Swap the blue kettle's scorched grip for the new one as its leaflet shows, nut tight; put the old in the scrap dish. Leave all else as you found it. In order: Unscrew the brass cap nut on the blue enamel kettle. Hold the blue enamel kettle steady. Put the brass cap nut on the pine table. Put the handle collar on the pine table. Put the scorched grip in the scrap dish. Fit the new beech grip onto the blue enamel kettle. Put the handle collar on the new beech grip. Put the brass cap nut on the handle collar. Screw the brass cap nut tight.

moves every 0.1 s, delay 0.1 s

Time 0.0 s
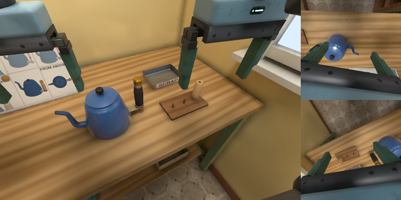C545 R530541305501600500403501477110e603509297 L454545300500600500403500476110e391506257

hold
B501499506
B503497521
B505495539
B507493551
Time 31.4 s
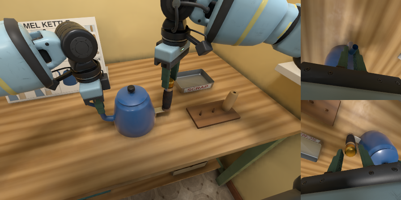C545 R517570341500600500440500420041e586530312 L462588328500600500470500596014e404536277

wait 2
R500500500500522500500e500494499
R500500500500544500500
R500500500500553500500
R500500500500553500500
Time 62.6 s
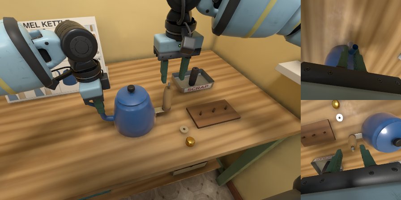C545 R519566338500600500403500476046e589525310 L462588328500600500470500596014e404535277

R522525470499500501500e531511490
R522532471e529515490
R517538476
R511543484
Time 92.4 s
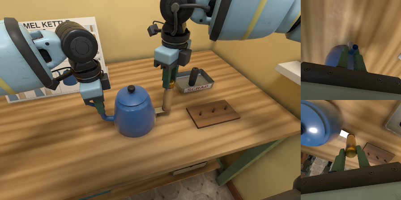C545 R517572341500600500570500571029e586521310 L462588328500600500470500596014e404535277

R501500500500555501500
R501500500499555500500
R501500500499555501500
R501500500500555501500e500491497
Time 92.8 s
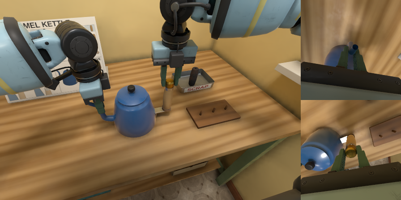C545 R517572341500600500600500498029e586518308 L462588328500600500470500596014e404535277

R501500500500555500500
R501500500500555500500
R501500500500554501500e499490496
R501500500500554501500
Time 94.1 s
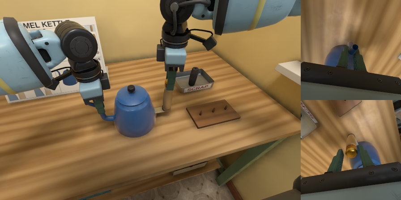C545 R517572341500600500494500400040e584510306 L462588328500600500470500596014e404535277

hold
R500500500500477500500
R500500500500454500500
R500500500500446500500e501507503
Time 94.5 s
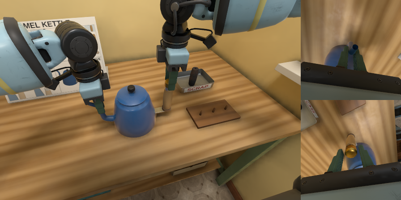C545 R517572341500600500517500401040e585511306 L462588328500600500470500596014e404535277

R500500500500446500500
R499500500500445500500
R500501500500445500500
R500500500501445500500e502506502
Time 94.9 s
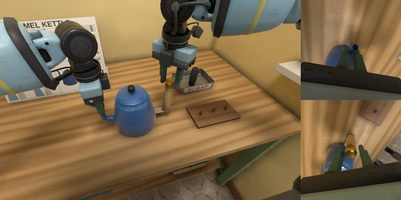C545 R517572341500600500583500444040e586515307 L462588328500600500470500596014e404535277

R500500500501445500500
R499500500500445500500
R500500500500446500500
R500500500500446500500
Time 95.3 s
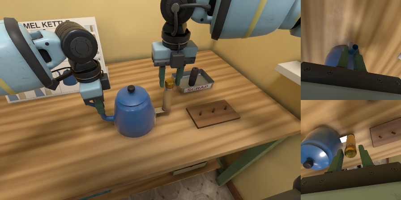C545 R517572341500600500597500523040e586518309 L462588328500600500470500596014e404535277

R500500499500445500500e501504501
R500500500500445500500
R499500500501445500500
R499501500500446500500
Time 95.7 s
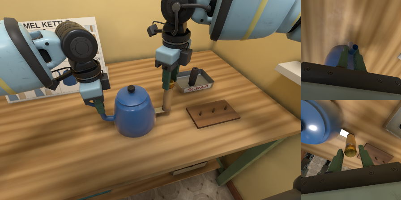C545 R517572341500600500550500586040e587521309 L462588328500600500470500596014e404535277

R500500500500446500500
R500500500500445500500e500504501
R500500499500445500500
R499500499500445500500
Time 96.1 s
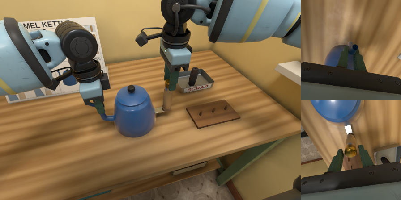C545 R517572341500600500472500596040e587524310 L462588328500600500470500596014e404535277

R500500500500445500500
R500500501500445500500e499503501
R500500500500446500500
R499500499500446500500
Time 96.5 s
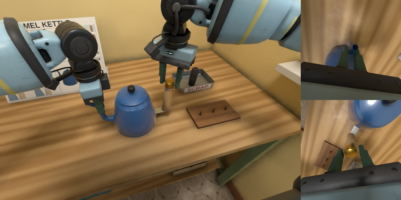C545 R517572341500600500411500545040e587526311 L462588328500600500470500596014e404535277

R500500500500445500500
R500500500501445500500e499503501
R500500500501445500500
R500500500500446500500
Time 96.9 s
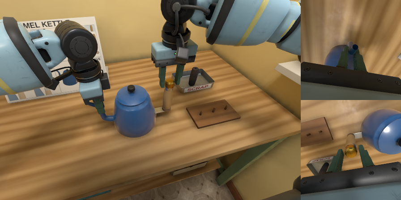C545 R517572341500600500406500466040e587528311 L462588328500600500470500596014e404535277

R500500500500449500500
R500500500500468500500
R500500500500488500500
hold
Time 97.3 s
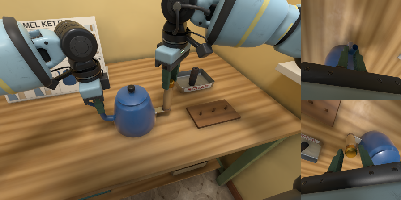C545 R517572341500600500441500419040e587530312 L462588328500600500470500596014e404535277

R499500500500500500460
hold
R500500500
hold
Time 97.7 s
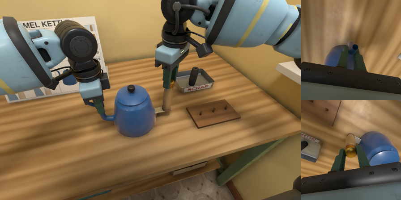C545 R517572341500600500442500419029e586530312 L462588328500600500470500596014e404535277

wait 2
R500500500500523500500e500494499
R500500500500546500500
R500500500500554500500
R500500500500554500500
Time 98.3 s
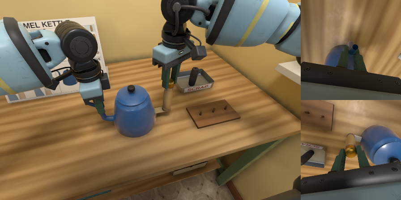C545 R517572341500600500418500442029e587529311 L462588328500600500470500596014e404535277

R500500500499555500500e499493499
R500500500499555500500
R500500500500555500500
R501500500500555500500
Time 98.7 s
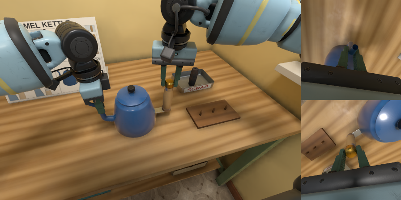C545 R517572341500600500402500520029e587527311 L462588328500600500470500596014e404535277

R501500500500555500500e502495498
R501500500499555500500
R501500500499554500500
R501500500499555500500e500492498
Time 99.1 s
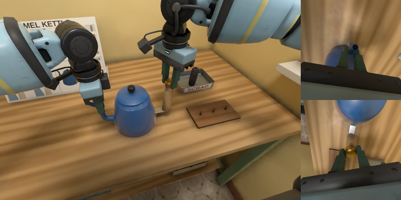C545 R517572341500600500447500585029e587525311 L462588328500600500470500596014e404535277

R501500500499555500500
R501500500499555500500
R501500500499555500500
R501500500499555500500e499492498
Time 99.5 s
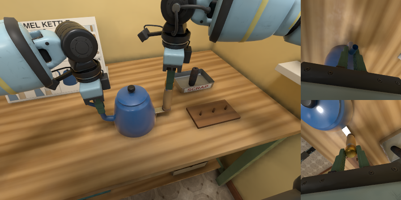C545 R517572341500600500526500597029e587522310 L462588328500600500470500596014e404535277

R501500500499554500500
R501500500499555500500
R501500500499555500500
R501500500499555501500e500491497
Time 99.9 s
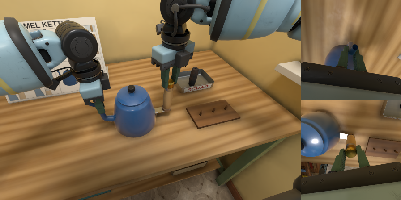C545 R517572341500600501588499547029e586520309 L462588328500600500470500596014e404535277

R501500500499555501500
R501500500500555501500
R501500500500555500500
R501500500500555500500
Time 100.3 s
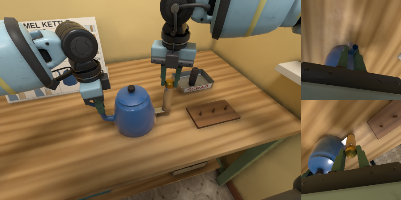C545 R517572341500600500595500468029e586516308 L462588328500600500470500596014e404535277

R501500500500555501500e499490496
R501500500500554501500
R501500500500555500500
R501500501500551500511
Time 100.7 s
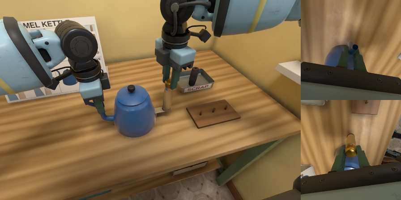C545 R517572341500600500542500409029e585512307 L462588328500600500470500596014e404535277

R501500501500532500500
R501500500500512500500
hold
R500500500
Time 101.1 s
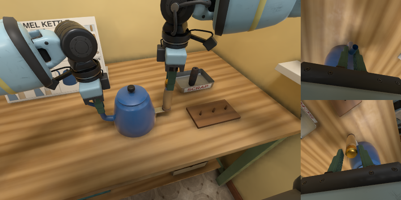C545 R517572341500600500494500400040e585510306 L462588328500600500470500596014e404535277

hold
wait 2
R500500500500479500500
R500500500500457500500e502505502
R500500500500449500500
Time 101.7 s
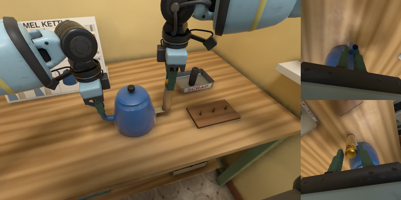C545 R517572341500600500506500400040e585511306 L462588328500600500470500596014e404535277

R499500500500449500500
R499501500500449500500
R500500500501449500500
R500500499501449500500e503505501
